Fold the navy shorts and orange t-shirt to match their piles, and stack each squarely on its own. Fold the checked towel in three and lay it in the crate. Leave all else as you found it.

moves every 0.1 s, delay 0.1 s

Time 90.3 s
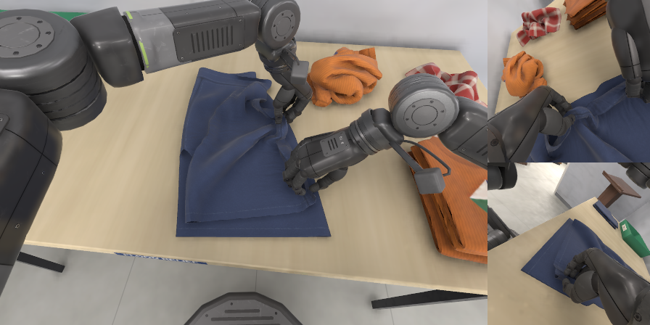C557 R534606306500600500400500493004t517544618i521561623m504567623r488568622l472569609e623571273 L521601348471595490410469470000t517455622i520440626m504445624r488449622l472447609e447542306 E499546

Rt501509497i499492498m500495499
Ri499491498m500496500r500496500l500496500
Rt501510496i499489497m500496500r500496500l500497500
Rt501511495i500488497m500496500l500497500
Rt501513494i500487496m500496499r500497500l500497500
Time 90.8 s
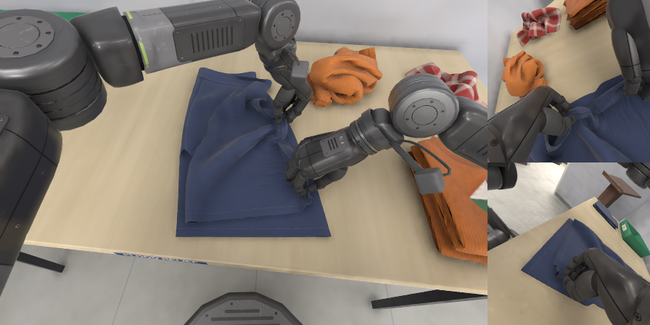C557 R534606306500600500400500493000t517547619i520561624m504560623r488561622l472564609e623571273 L521601348471595490410469470000t517455622i520440626m504445624r488449622l472447609e447542306 E499546

Ri500486496m500496499r500497500l500497500
Rt502514494m500496499r500497500l500497500
Ri499486495
Rt502515493m500496499r500497499l500498500
Rt502515493i499485494l500498500
Ri499484494m501496499
Rr500498500l500498500
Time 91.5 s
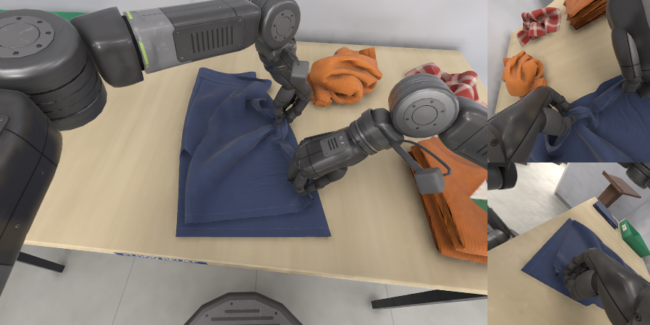C557 R534606306500600500400500493000t517548619i522560625m504556623r488556621l472558609e623571273 L521601348471595490410469470000t517455622i520440626m504445624r488449622l472447609e447542306 E499546

Rt502515492m501496499
Rt502516492
Ri498483494m500495498
Rr500499500l500499500
hold
Rt502517491i500482493m500495498r500498500l501499500
Ri500482493
Rl500499500
R500496499t502518491l500499500
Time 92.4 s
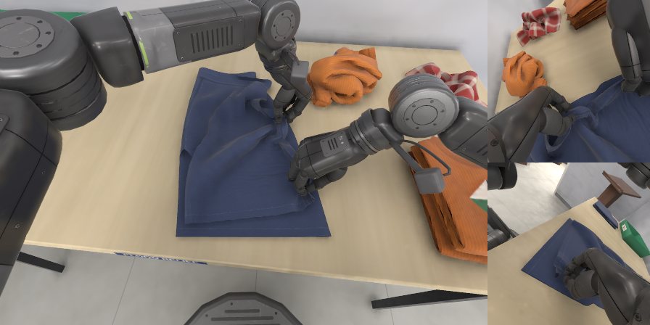C557 R534606306500600500400500493000t516548620i522559625m504555624r487554622l473556609e623571273 L521601348471595490410469470000t517455622i520440626m504445624r488449622l472447609e447542306 E499546

R500491498
R500487496
R500484493r500499500
R501485489m501494498
R502488485i498482493
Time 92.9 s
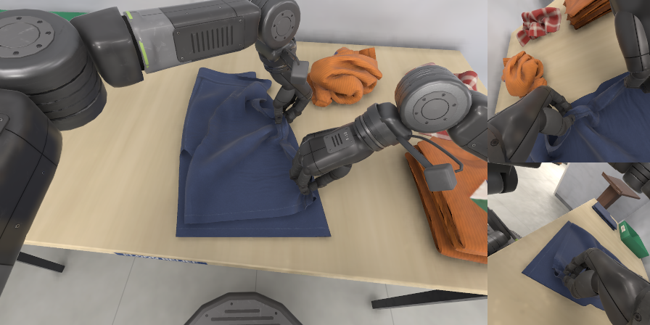C557 R534601305500600500400500493000t516549620i522559626m504555624r487553622l473555609e623569273 L521601348471595490410469470000t517455622i520440626m504445624r488449622l472447609e447542306 E499546

R503492482
R503495481l500499500
R502499482t502518491r500499500
R501502483
R501506485m500494497
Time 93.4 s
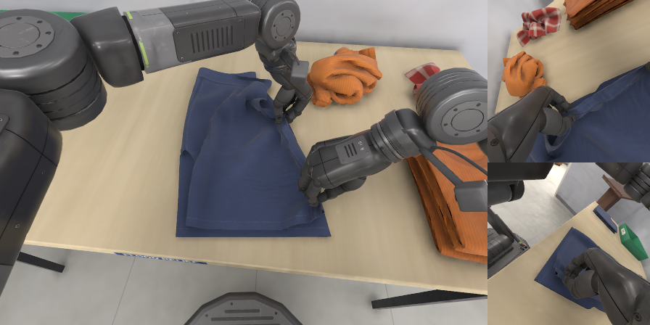C557 R536598296500600500400500493000t516548620i522559626m505555624r487552622l472554609e627567268 L521601348471595490410469470000t517455622i520440626m504445624r488449622l472447609e447542306 E499546

R501508487t502519490
R501507490i498481492
R500505493
R499503495
R499501496
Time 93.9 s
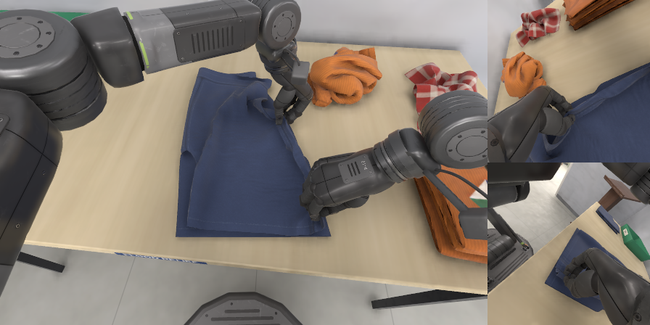C557 R536602292500600500400500493000t516549620i521559626m504555624r487553622l472554609e629567264 L522601347471595490409469471000t517455622i520440627m504445624r488449622l472447609e447542306 E499546

hold
hold
R500501497 L499501501
R500503498 L500503500
R500504499 L501505499
R500503499 L502504499
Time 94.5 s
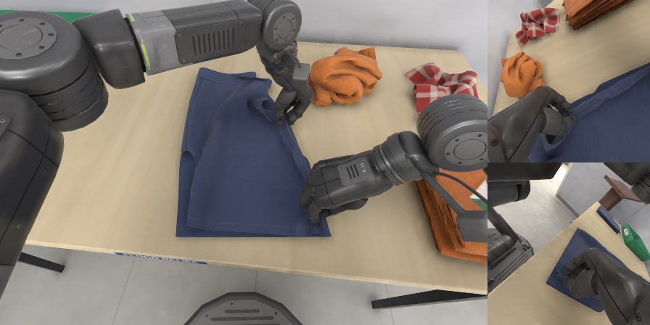C557 R536603292500600500400500493000t516549620i521559626m504555624r487553622l472554609e629567264 L522602347471595490409469471000t517455622i520440627m504445624r488449622l472447609e448543306 E499546

R499502499 L501502499
hold
hold
hold
R502499498t502516492i499482493 L501499500t501480490i500520492m500506498r500499500l500499500
R504499498t501504498i499489496m500498499r500502499l500503500 L504499500t500491496i500512495m500502499r500496500l500496500
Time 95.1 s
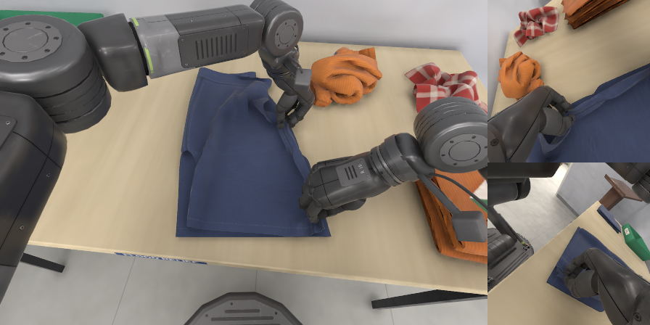C557 R537604292500600500400500493000t516549620i521559626m504555624r487553622l472554609e629568264 L523603347471595490410469470000t517455622i520440627m504445624r488449622l472447609e448543306 E499546

R504499498t500489503i500499499m500505501r500507499l500508500 L505499500t498508501i500501498m500496500r500490500l500492500
R504499499t499486504m500504501l500506500 L505499500t497510502i499501499m500497501r500493500l500494500
R504499499t499479504i500506500m500510501r500511500l499510500 L505498501t497517502i499495499m500491501r500490500l500492500e508506500
R504499500t500489502i500503500m500503500r500504500l500503500 L505498500t498511502i500496500m500496501r500497500e508508500
R503499500t500491500i500507500m500506500r500507500l500508500 L505499499t499510501i500492500m500492500r500492500l500492500
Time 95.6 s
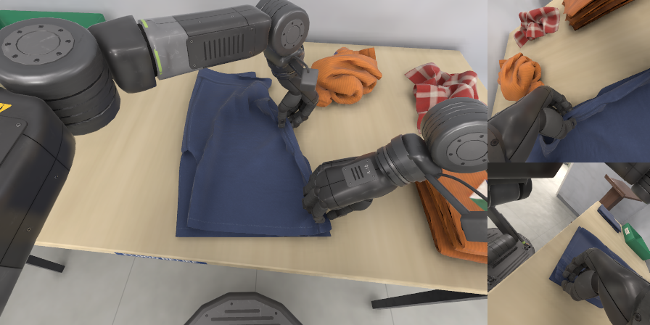C557 R539604292500600500400500493009t515536624i521559625m504560625r487560621l472561609e630567261 L526603347471595490410469470008t516464624i521441625m504441625r488440622l472440609e451545306 E499546

R503499499t500499500i500501500m500501500r500501500l501502500 L505499499t500502500i500498500m500498500r500497500l500496500
R504499499t500495500i500507500m500506500r500506500l500507500 L505499499t500505500i500493500m500493500r500492500l500492500
R504499499t500499500i500502500m500502500r500502500l500502500 L505499499t500501500i500498500m500498500r500498500l500497500
R504499500t500493500i500507500m500507500r500507500l500508500 L505499500t500507500i500493500m500493500r500493500l500493500
R504499500t500491500i500509500m500509500r500509500l500510500 L505499500t500509500i500491500m500492500r500492500l500491500
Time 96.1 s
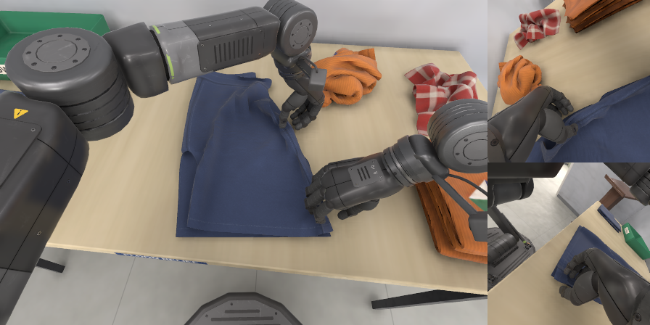C557 R541604292500600500400500493026t515527625i521567625m504567625r487568621l472569609e631566259 L529604347471595490410469470027t515474624i521432625m504432625r488431622l472430609e454546306 E499546

Rl500509500 Li500492500
hold
hold
hold
hold
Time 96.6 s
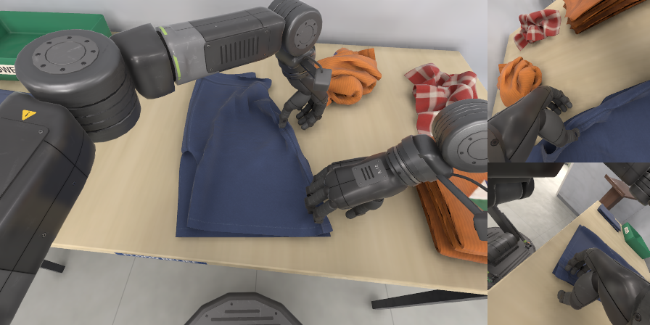C557 R543604292500600500400500493043t515518625i521576625m504576625r487576621l472579609e632565258 L530604348471595490410469470044t514483624i521424625m504424625r488424622l472421609e456547306 E499546

R501490499501501500500t500498500i500501500m500501500r500501500l500501500 L503491500501500498500t501501500i500499500m500499500r500499499
R502479499501503500500i500502500m500502500r500502500 L506481501502500495500t501502500i500498500m500498500r500498499l501498500
R505469500500506500500t500497500i500503500m500503500r500503500l500503500 L506470501503500492500t500503500i500497500m500497500r500497500l501497500
R507463502499508500500m500502500l500502500 L504464501503499490500t500502500l500498500
R509466505500511500500t500498500i500502500m500502500r500502500l500502500 L496464500503497491500t500503500i500498500m500497500r500497500l500498500
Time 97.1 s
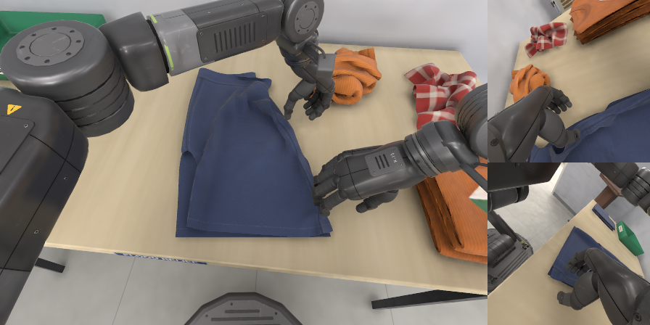C557 R544595292500600500400500499048t515516625i521578625m504578626r487579621l472581609e633562257 L533595349479598493407478469048t515485624i521422625m504422625r487421622l473419609e454544306 E499546

R511471509500515499500t500498500i500502500r500502500l500502500 L488467498503494493500i500498500l500498500e475484500
R512476513500516499500 L476471497502492495500t500502500i500498500m500498500r500498500l500498500e466482498
R512478517500516500500m500501500 L468473496502492495500t500502500i500498500m500498500r500498500l500498500e459484496
R512482519500515500500 L462476496502493496500t500502500i500498500e457488494
R511485520500514500500t500499500i500501500m500501500r500501500 L460479496501493496500t500502500i500498500m500498500r500498500l500498500e458491492
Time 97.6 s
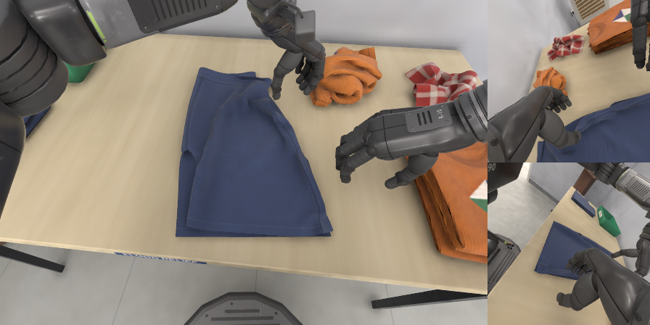C557 R551581299500600500403500525052t515514625i521580625m504580626r487581621l472583609e634557254 L523580348491600497410490458054t515487624i521419625m504419625r487418622l472416609e439536305 E499546

R511486521500513500500 L459482496501493496500t500502500
R510488522500513500500t500499500m500501500l500501500 L458485495501494496500t500502500i500498500m500498500r500498500l500498500
R509489525500513499500 L457488495502494497500
R508490526500514499500t500499500i500501500r500501500 L456491495502493497500t500502500i500498500m500498500r500498500l500498500
R506491528501514500500 L456495495501492497500e461498481
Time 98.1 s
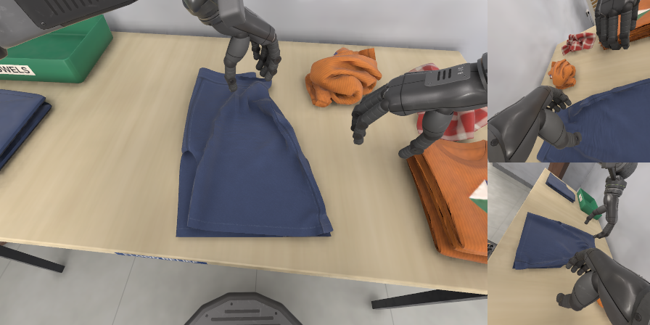C557 R556575312500600499412500548054t515513625i521581625m504581626r487582621l472584609e634556256 L502572346498600500415498447059t515490624i521416625m504416625r487416622l472413609e415534299 E499546

R504492531501515500500e493498517 L456497495500491498500t500502500i500498500m500498500r500498500e464499480
R500492534500514500500e490498523 L457498495500491499500e468501480
R497493536500513499500 L457499495500491500500t500502500i500498500m500498500r500498500l500499500
R493494538501512499500 L457499495500491501500
R490494540501512500500 L457499495499492501500t500502500i500498500m500498500r500498500l500498500
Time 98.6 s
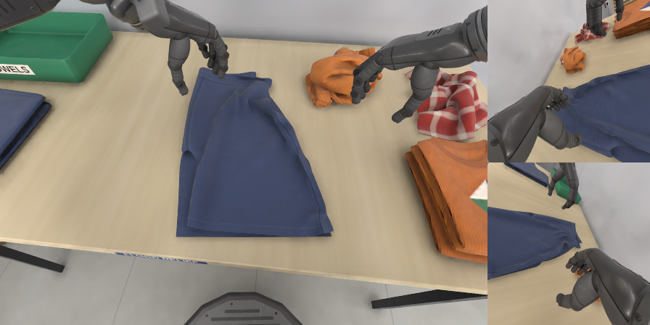C557 R557572330500600499427500569055t515512625i521582625m504581626r487582621l472584609e629556266 L479571343500600501425501434063t515492624i521414625m504414625r487413622l472411609e396534287 E499546

R488495540501511500500 L459499495500492500500
R487496541501510500500 L460499495500492500500t500502500i500498500m500498500r500498500
R485496540501510499500 L462499495500492500500l500498499e480502478
R485497540500510499500 L464499495500493500500t500502500e482500478
R485497535501509500500 L468499496500494500500l500497499
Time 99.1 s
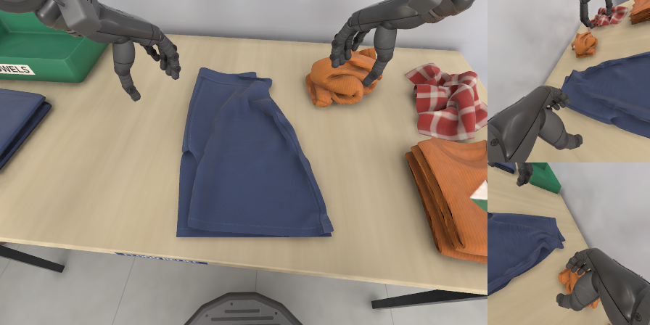C557 R551570352500600499442501582055t515512625i521582625m504581626r487582621l472584609e618555283 L459571341500600500436501424068t515494625i521412625m504412625r487411622l473412609e383536275 E499546

R487498530501507500500 L473499496500495500500i500499500m500499500r500499500
R490498523501505500500 L480499497500496500500
R494499515501503500500 L487499498499497501500
R497499507501502500500 L493499498
hold
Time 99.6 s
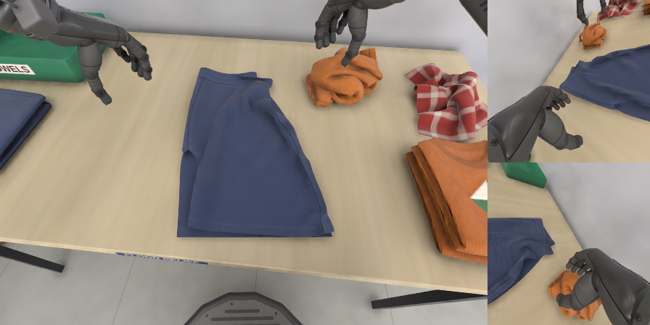C557 R546570365500600500451500587055t515512625i521582625m504581626r487582621l472584609e608554293 L448571340500600500442500419070t515495625i521411625m504411625r487410622l472409609e378538267 E499546

hold
hold
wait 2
R501500499 L501499500
R502500499 L502499500
hold
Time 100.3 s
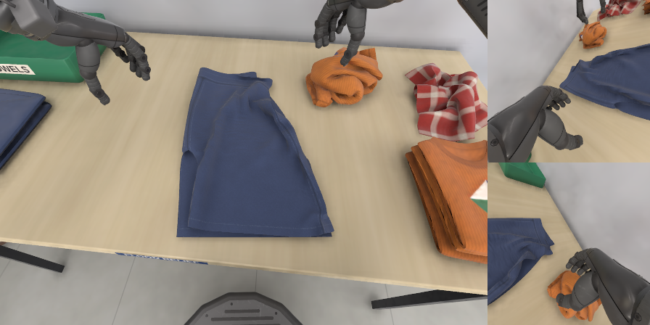C557 R545570365500600500451500587055t515512625i521582625m504581626r487582621l472584609e607554293 L447571340500600500442500419070t515495625i521411625m504411625r487410622l472409609e378538267 E499546

hold
hold
R495499503500502500500e496496503
R489500507500504500500
R481502513500507500500
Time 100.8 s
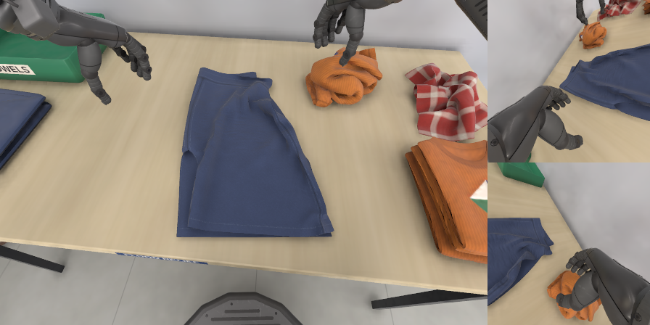C557 R544570366500600500453500588055t515512625i521582625m504581626r487582621l472584609e607553293 L448571340500600500442500419070t515495625i521411625m504411625r487410622l472409609e378538267 E499546

R476505516500509500500
R474508518500510500500
R475510517501510500500m500501500
R476512516501510500500
R477514515500511500500
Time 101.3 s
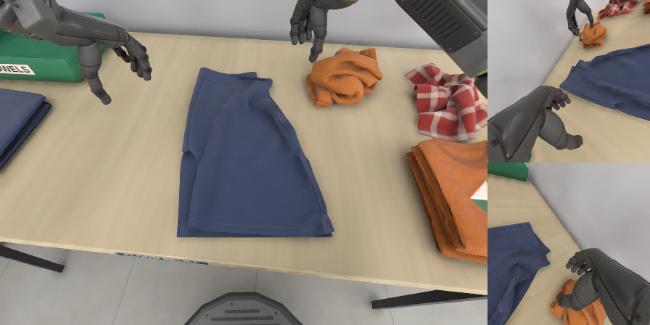C557 R532574375500600500468500595055t515512625i521582625m504582625r487582621l472584609e595553300 L448571340500600500442500419070t515495625i521411625m504411625r487410622l472409609e378538267 E499546

R478516515500511500500
R479518515501512500500
R480520514501512500500
R481521512501512500500
R483524510501510500500
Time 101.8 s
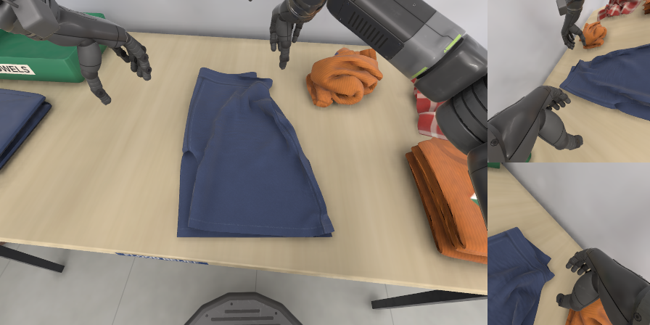C557 R520584383500600500489501599055t515512625i521582625m504582625r487582621l472584609e581555306 L448571340500600500442500419070t515495625i521411625m504411625r487410622l472409609e378538267 E499546

R486526509500508500500e480508504
R491529506500506500500e485509503
R495528504501505500500
R498528501
R500525499
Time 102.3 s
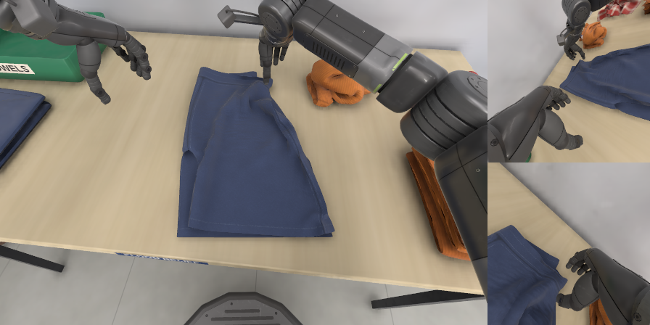C557 R515599387501600500501500600055t515512625i521582625m504582625r487582621l472584609e572559308 L448571340500600500442500419070t515495625i521411625m504411625r487410622l472409609e378538267 E499546

R501518499
R501512499
R501505499
hold
R501499499
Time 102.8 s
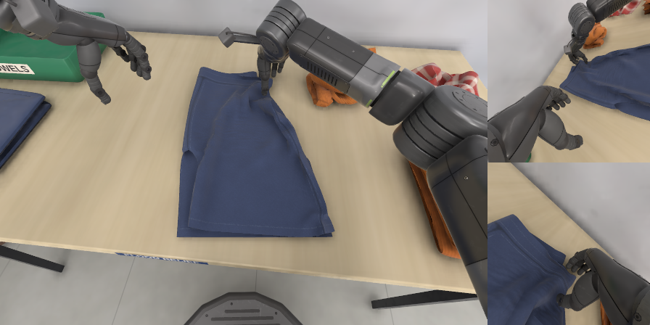C557 R514607387500600500501500600055t515512625i521582625m504582625r487582621l472584609e572564307 L448571340500600500442500419070t515495625i521411625m504411625r487410622l472409609e378538267 E499546

hold
Rt500502500i500497500m500497500r500497500l501498500
R501498499t501504500i500498500m500499500r500494500l501494500
Rt500502500m500498500r500498500l500499500
Rt501505500i500498500m500499500r500495500l500495500
Rt501510499i500494500m500496499l500496500
R501498499t500500499i499500500m500499500r500498500l500497500
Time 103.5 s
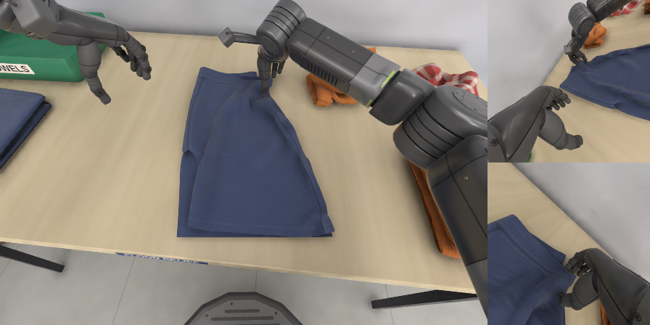C557 R514607387500600500501500600049t515516625i521579625m504580626r487577621l472580610e572564307 L448571340500600500442500419070t515495625i521411625m504411625r487410622l472409609e378538267 E499546

Rt500508499i500495500m500496500r500496500l500496500
Ri500496500m500496500r500496500l500496500
Rt500509499i500494499
Rt501516497i500491499m500494499r500496500l500497500
Rt502520494i499488497m500492498r500496500l500497500
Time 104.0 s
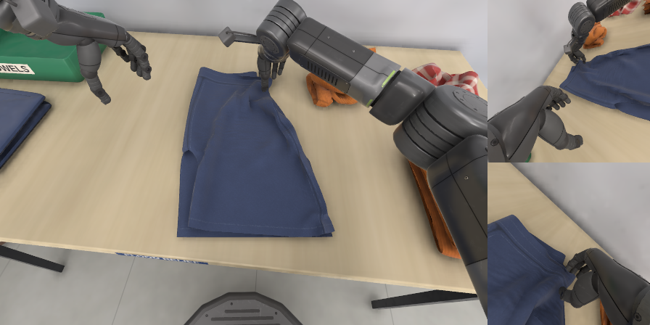C557 R515606387500600500501500600032t515526623i521572625m504574625r487572621l473573610e572564307 L448571340500600500442500419070t515495625i521411625m504411625r487410622l472409609e378538267 E499546

Rt502518495i500489498m500492499r500496500l500496500
Rt501514496i500490498m500492499r500495500l500495500
Rt500507498r500495500l500495500
Rt500507498i500493499m500494499r500495500l500495500
Rr500495500l500495500
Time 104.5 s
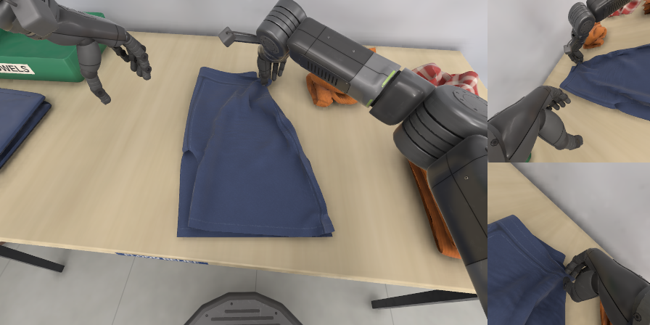C557 R515606387500600500501500600003t517545619i521561623m504564624r487565621l472567610e572564307 L448571340500600500442500419070t515495625i521411625m504411625r487410622l472409609e378538267 E499546

Rt501509496i499491497m500495499l500496500
Rt501512495i499490497m501495499r500496500l500496500
Rt501513494i499489496m501495499
Rt501514494i500488496l500498500
Rt501515493i500487496m500495499r500498500l500498500
Ri500486496r500498500l500498500
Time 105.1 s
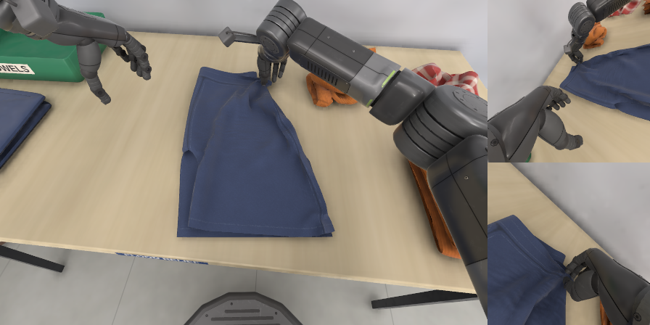C557 R515606387500600500501500600000t517546620i521560624m505559623r487559621l472561610e572564307 L448571340500600500442500419070t515495625i521411625m504411625r487410622l472409609e378538267 E499546

Rt501515493
Rt501516492i499485495m500495498r500498500l500498500
Rt502517492i498485494m500495498r500498500l500498500
Ri498484494m500494498r500498500
Rt502518492l500498500
Rr500499500
Rt502518491i500483494r500498500
Rt502519491m501494498l500499500
hold
R501498499i499482493m500493497
R501495500t502520490r500499500l501499500
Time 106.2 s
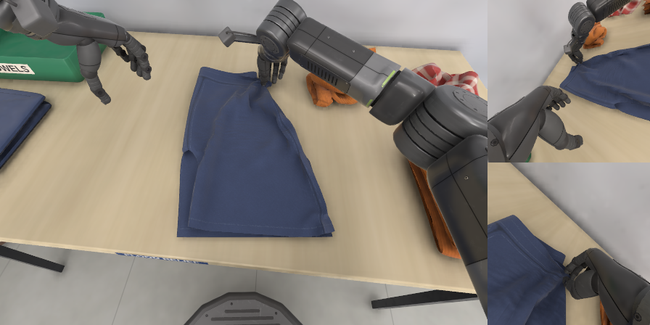C557 R515606387500600500501500600000t517546621i521560626m504557625r487554622l472556610e572564307 L448571340500600500442500419070t515495625i521411625m504411625r487410622l472409609e378538267 E499546

R500491501
R498486502i498481493m501493497
R497483503l500499500
R495483505r500499500
R493485507
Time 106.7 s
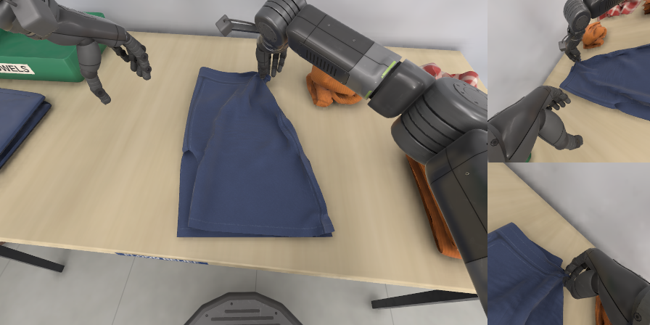C557 R513601388500600500501500600000t517546621i521560626m504555624r487553622l473554610e570562308 L448571340500600500442500419070t515495625i521411625m504411625r487410622l472409609e378538267 E499546

R490489508
R488492509
R486494509
R487497508
R490502505t502521489
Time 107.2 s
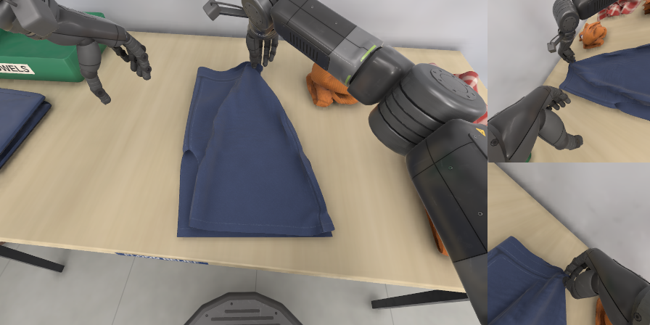C557 R507597393500600500501500600000t517546621i520560626m504555624r487552621l473554610e560558309 L448571340500600500442500419070t515495625i521411625m504411625r487410622l472409609e378538267 E499546

R494507503
R498509501
R500506500
R500502499
Rl500499500
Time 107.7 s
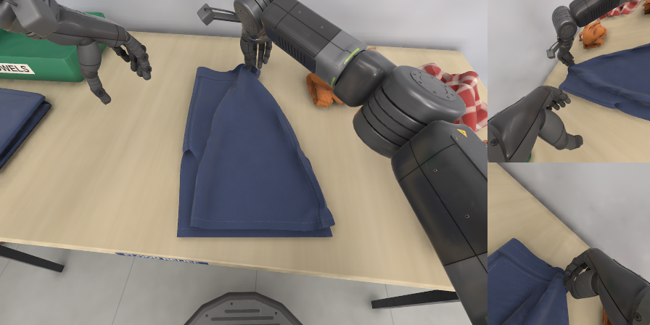C557 R504600395501600500501500600000t517546621i520560626m504555624r487552621l473554610e555559309 L448571340500600500442500419070t515495625i521411625m504411625r487410622l472409609e378538267 E499546

R501499498
hold
hold
R501499499
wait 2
R503502498
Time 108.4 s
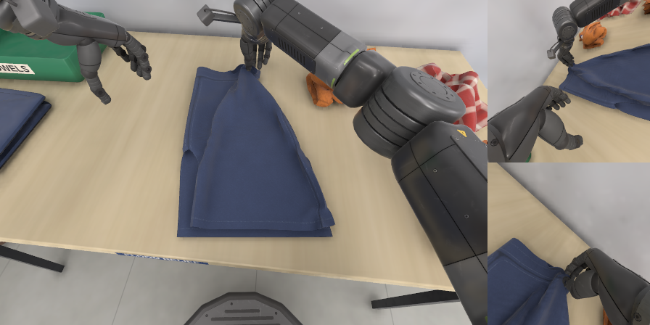C557 R504600395501600500501500600000t517546621i520560626m504555624r487552621l472553610e555559309 L448571340500600500442500419070t515495625i521411625m504411625r487410622l472409609e378538267 E499546

R505506498
R506508498
R505506497
R503503497
hold
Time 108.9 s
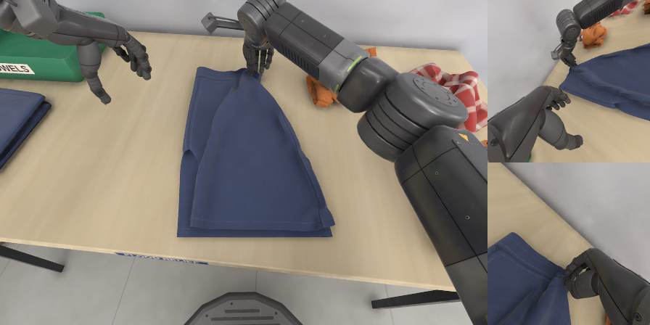C557 R506604394500600500501500600000t517546621i520560626m504555624r487552621l472553610e557561309 L448571340500600500442500419070t515495625i521411625m504411625r487410622l472409609e378538267 E499546

hold
hold
R501499500t501518491i500482493l500501500
R502498501t500507497i500489496m500498499r500504500l500504500
Rt498491502i500499499m500505501r500508500l500508500
R502498500t497488503i499500499l500508500
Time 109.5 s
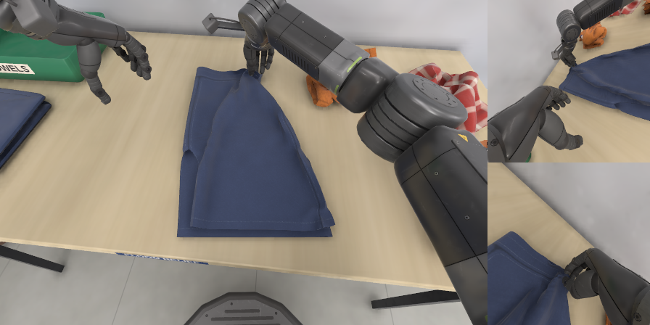C557 R506604394501600500501500600000t517546621i522560626m504555624r487553621l472555610e557561309 L448571340500600500442500419070t515495625i521411625m504411625r487410622l472409609e378538267 E499546

R501498501t497481503i499506499m500511501r501508500l501507500
R502498501t499488502i500503500m500503500r500503500l500504500
R502498501t500491500i500507500m500506500r500507500l500507500
R502498501t501499500i500502500m500501500r500504500l499505500
Rt500495500i500507500m500507500r500509500l500508500
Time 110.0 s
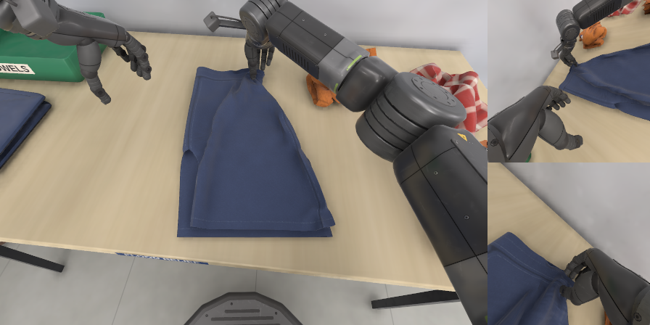C557 R507604395500600500501500600022t515528624i521564625m504564625r487564621l473566610e557561309 L448571340500600500442500419070t515495625i521411625m504411625r487410622l472409609e378538267 E499546

R501498500t500498500i500502500m500503500r500503500l500503500
R502498501t500493500i500507500m500508500r500507500l500507500
Rt500492500i500508500m500508500r500508500l500508500
R501498500
hold
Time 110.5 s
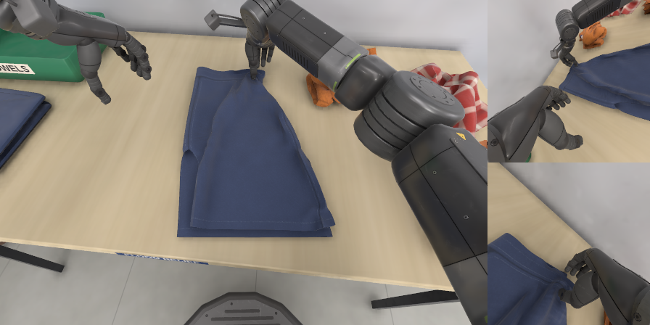C557 R507603396500600500501500600039t515520624i521574625m504574625r487574622l472576610e556560309 L448571340500600500442500419070t515495625i521411625m504411625r487410622l472409609e378538267 E499546

hold
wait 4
R502498498
hold
hold
R501499499
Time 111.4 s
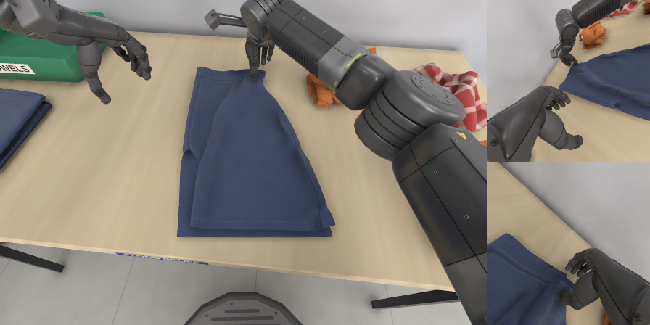C557 R507603396501600500501500600044t515518624i521576625m504576625r487577621l472578610e556560309 L448571340500600500442500419070t515495625i521411625m504411625r487410622l472409609e378538267 E499546

hold
R501498499t500499500i500501500m500501500r500501500l500501500
R501490499e498492501 L503499499501499500500
R501481500t500497500i500502500m500502500r500502500l500502500 L505500499501498500500
R502469500500499501500i500502500m500502500r500502500l500503500 L508502500500496500500
R504464498500498501500t500497500i500502500m500502500r500502500 L510504501500494500500
R510463490500496500500t501496500i500504500m500503500r500503500l500504499 L513505501500493500500
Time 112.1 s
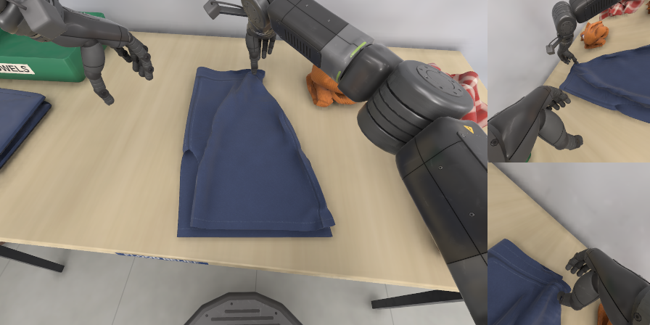C557 R507596397500600500501500600047t514516624i521578625m504578625r487579621l472580610e556556309 L449572340500600500444500417070t515495625i521411625m504411625r487410622l472409609e379537268 E499546

R516469481500495500500t501498500i500502500l500502499 L515505501500492500500
R522477473500495500500t500497500i500504500m500504500r500504500l500503500 L513504501500493500500
R523484469500496500500t500498500i500502500m500502500r500502500l500502500e543499494 L511503500500494500500
R523488466499496500500t500497500i500503500m500503500r500503500 L509503500500494500500
R522489464499496500500l500502500 L509503500501495500500
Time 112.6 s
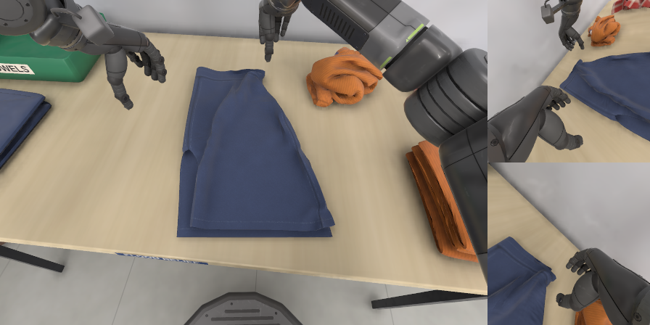C557 R515582387500600501493499600056t515512624i521582625m504582625r487583621l472585609e572553308 L455575341501600500455500411070t515495625i521411625m504411625r487410622l472409609e381537272 E499546

R520492463499496500500t500497500i500503500m500503500r500503500l500503500 L509503501501495500500
R519494462499496500500 L509502501500495500500
R516497461499496500500t500497500i500503500m500503500r500503500l501500500 L510503501500495500500
R513500460499496500500l500501500 L510503501500494501500
R510502458499496500500t500497500i500502500m500503500r500503500l500502500e527503486 L511504500500493501500e510495509
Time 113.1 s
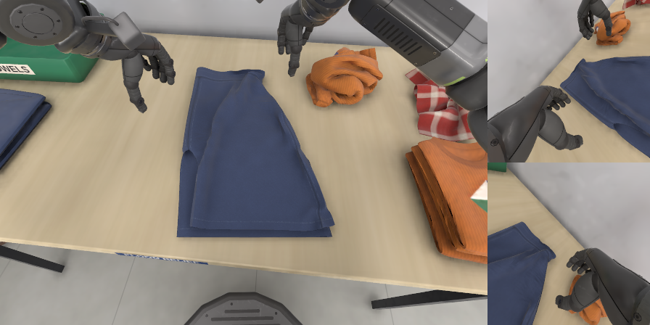C557 R525578368500600500486500599062t515508624i521586625m504586625r487586621l472588609e592555302 L460577342501600500464500407070t515495625i521411625m504411625r487410622l472409609e384536276 E499546

R507504459499497500500i500502500l500503500 L511503500500494500500e509493508
R504505463500497500500t500498500i500502500m500502500 L509503501500495500500e508498508
R502506468499497500500t500498500r500501500l500501500 L507503501500495500500e508500508
R501506476499498500500 L506502500500496500500
R500504483 L504501499
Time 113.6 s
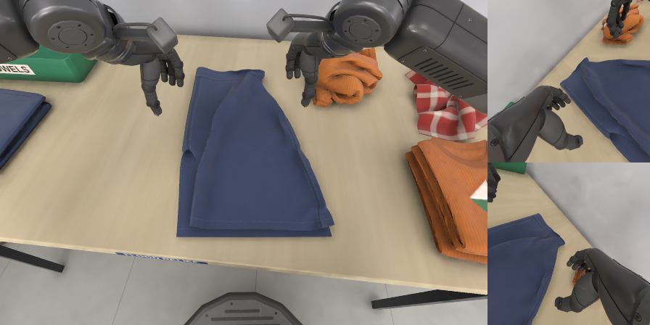C557 R529581349500600501480499598068t515505624i521588625m504589625r487589621l473589609e603557295 L464579343500600500474500403070t515495625i521411625m504411625r487410622l472409609e388534280 E499546

R500502491 L502500499500499500500
hold
hold
R500499499500499500500
L500499499
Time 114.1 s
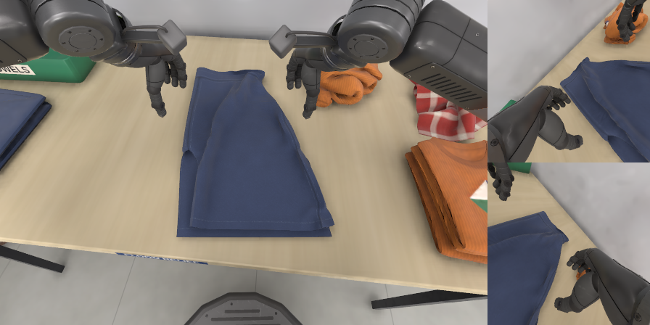C557 R529582345500600500479500598069t515505624i521589625m504589625r487589621l472591609e605558294 L466580343500600500476500403070t515495625i521411625m504411625r487410622l472409609e390534281 E499546

hold
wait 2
R500499500
R499499500
hold
hold
